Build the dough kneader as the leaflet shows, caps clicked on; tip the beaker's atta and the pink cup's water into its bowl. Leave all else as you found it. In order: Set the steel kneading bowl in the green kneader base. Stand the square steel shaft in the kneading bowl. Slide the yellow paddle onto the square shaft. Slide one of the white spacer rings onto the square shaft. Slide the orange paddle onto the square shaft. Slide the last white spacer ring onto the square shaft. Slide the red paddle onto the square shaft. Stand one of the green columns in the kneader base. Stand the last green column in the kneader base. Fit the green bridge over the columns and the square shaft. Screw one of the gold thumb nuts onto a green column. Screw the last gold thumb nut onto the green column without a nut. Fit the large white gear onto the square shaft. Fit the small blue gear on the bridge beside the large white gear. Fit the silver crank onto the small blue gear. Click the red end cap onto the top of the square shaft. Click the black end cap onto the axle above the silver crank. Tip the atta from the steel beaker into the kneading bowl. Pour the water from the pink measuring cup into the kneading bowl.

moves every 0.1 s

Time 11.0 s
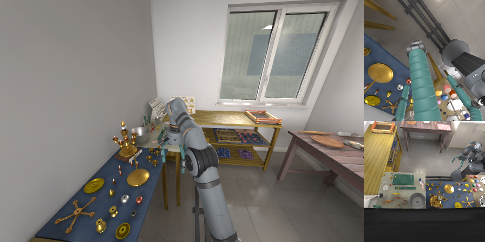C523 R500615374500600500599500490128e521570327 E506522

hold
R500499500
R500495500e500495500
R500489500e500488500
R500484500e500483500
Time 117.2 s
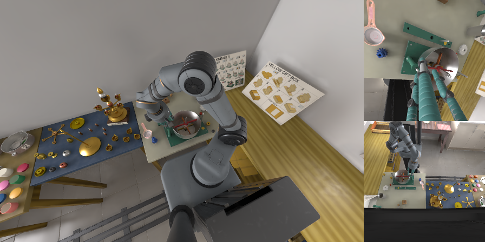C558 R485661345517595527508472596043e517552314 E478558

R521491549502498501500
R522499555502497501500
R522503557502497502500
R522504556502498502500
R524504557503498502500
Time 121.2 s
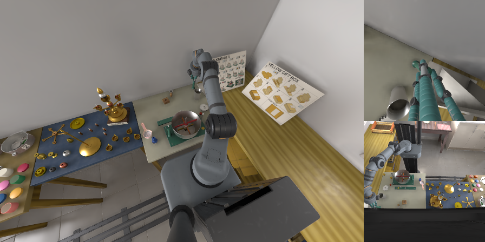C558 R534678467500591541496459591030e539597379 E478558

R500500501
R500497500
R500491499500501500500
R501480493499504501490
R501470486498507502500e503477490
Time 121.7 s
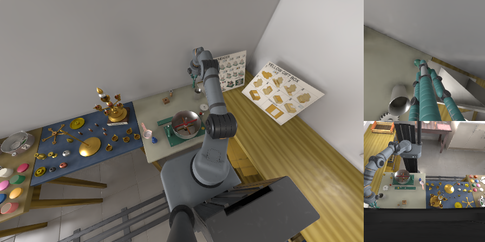C558 R534674465501591541499459591029e539593378 E478558

R502461478497512503500
R504457471495517504500
R504458465493521505500
R503462460493524505500
R504470456492528504500
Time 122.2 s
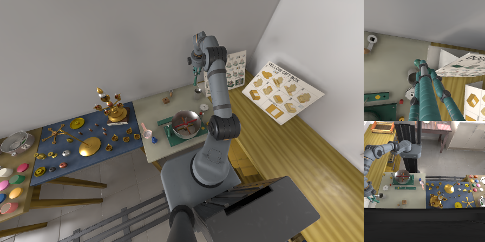C558 R535652449505595532532468589029e540573368 E478558

R505478452492530503500
R505485450492531503500
R506488449493532502500
R506489449493533501500
R506489449494533500500
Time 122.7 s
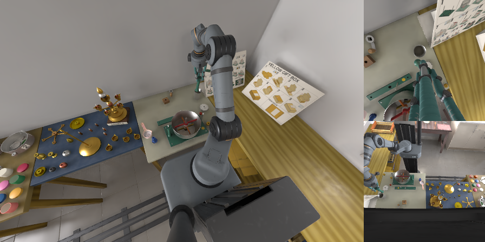C558 R538643423514598515578480559029e540559355 E478558

R505489449494533498500
R506489448494533497500
R505489449495533496500e502488481
R505488449496533495500
R507488449497533494500
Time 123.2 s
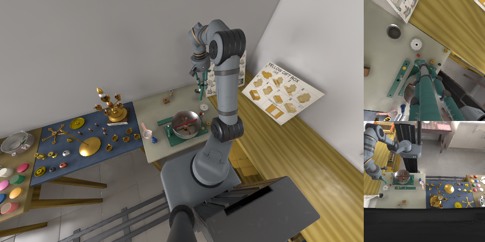C558 R541637396523597497597478505029e541551343 E478558

R506489449497533493500
R506489450497532491500
R505489452498530491500
R504490460498525491500
R503492468498520493500
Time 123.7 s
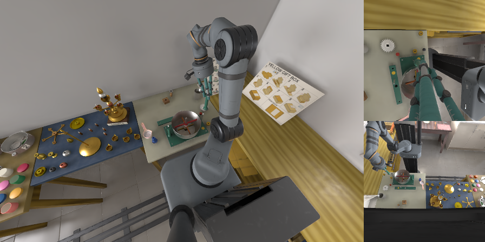C558 R545631370530593480581464454029e542545333 E478558

R502496480499513495500
R501498489499507497500
R500499496499503499500
R500500499
hold
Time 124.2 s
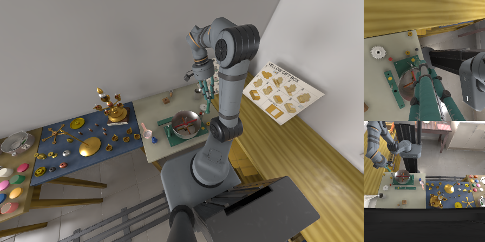C558 R545630364531591474573460445029e542544331 E478558

hold
R500500500501500501500
R500501500502500502500
R500502500503500503500
R500503501505500504500
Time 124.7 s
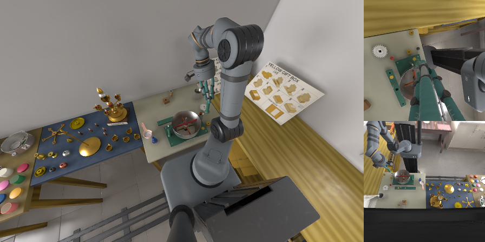C558 R545631365528593478574464443029e543543329 E478558

R499504501505500504500
R500504501505500504500
R500503501504500503500
R500501501502500502500
R500500500501500501500
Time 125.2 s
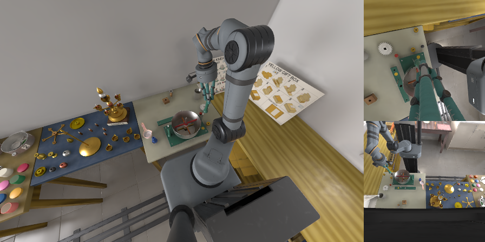C558 R545633365523596485576472441029e547542324 E478558

hold
hold
R498502500
R497504501
R495506501
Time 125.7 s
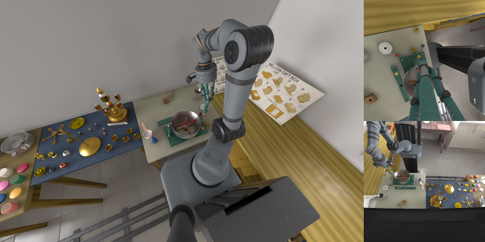C558 R544634365523596485576473441029e547542324 E478558

R495509500500500501500
R496510500
R498510500
R499509500
R500508500
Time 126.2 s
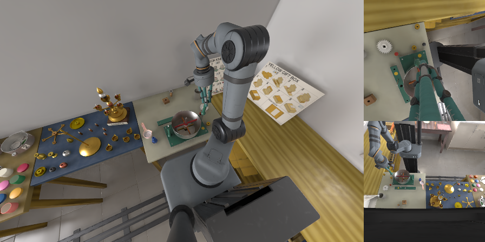C558 R543639365522596485576473441029e545543326 E478558

R500507500
R500506500
R500503500
R500502500
hold
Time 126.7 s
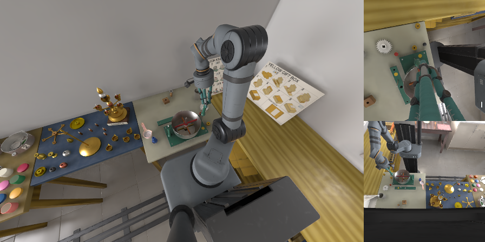C558 R543642365522596485576473441029e545543327 E478558

hold
hold
R500502500
R500506500
R500512500
R500517500
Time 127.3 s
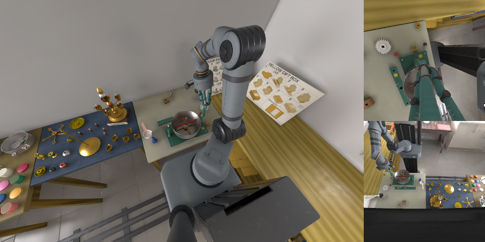C558 R543646365522596485576473441029e545544329 E478558

R500520500
R500522500
R500523500
R500523500501500500500
R500522500e499509510
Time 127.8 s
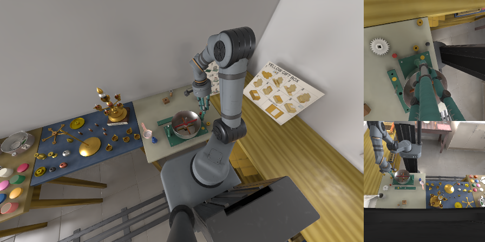C558 R543658365522596485576473441029e542547335 E478558

R500522500
R500523500
R500523500
R500521500
R500519500
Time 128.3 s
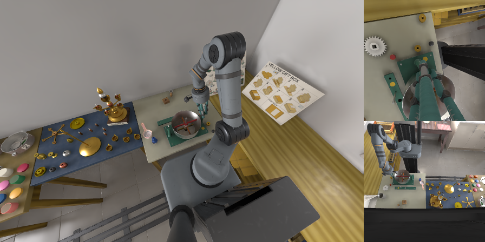C558 R543671365522596485576473441029e540553342 E478558

R500516500
R500512500
R500507500
R500503500
R500503500
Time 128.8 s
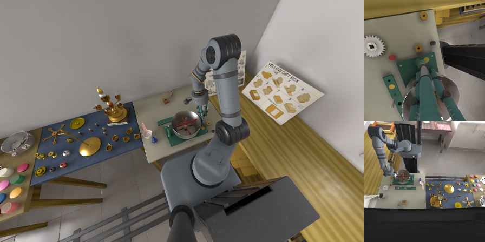C558 R543675366522596486576474440029e539555345 E478558

hold
hold
R500503500500500500517
hold
hold
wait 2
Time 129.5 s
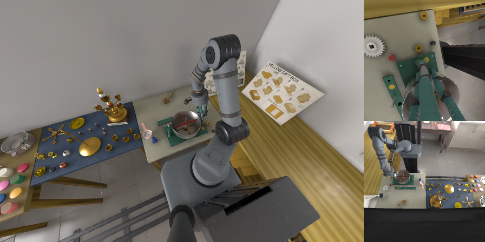C558 R543676365523596485576473441033e539556345 E478558

hold
hold
hold
R500498501
R500496501
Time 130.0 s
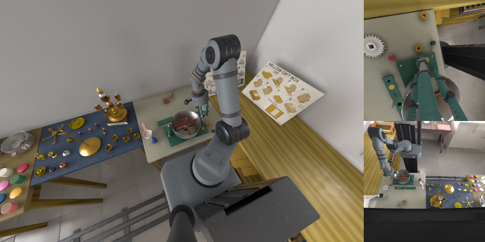C558 R543675365522596485576473440046e539555345 E478558

R499489501
R497480501500499500500
R494475503499496501473
R490475505499492502500
R485482508498485504500
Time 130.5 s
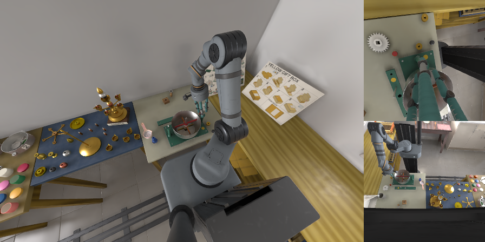C558 R540665367521597486580475445041e540550340 E478558

R481492511497478506500
R478499512497474507500
R476503513497471507500
R476504512498470507500
R476505512499471507500
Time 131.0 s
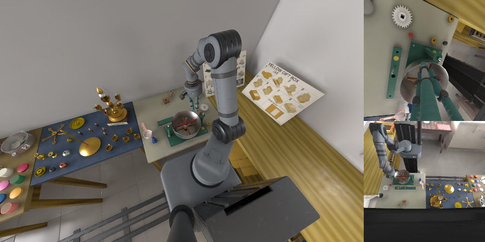C558 R529664373516598490597483486019e536551341 E478558

R477505513499470507500
R477504513499470507500
R476504513500470507500
R476504512501470506500
R477507513501470506500
